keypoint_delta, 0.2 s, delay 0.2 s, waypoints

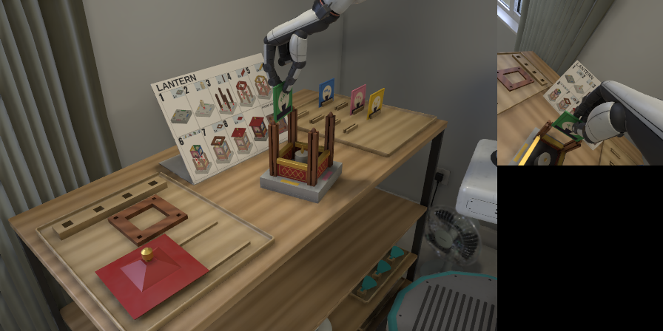R 69 317 970, -9 100 4, -85 -9 52, 0, tips 21 58 176, 33 78 178, 8 78 178, -14 61 79, -31 60 72. Base. Camera 585, -3 49 87, 100 6 0

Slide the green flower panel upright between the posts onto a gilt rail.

R501505500t501517494i499492497m499492496r500500500l501499501 B500500500
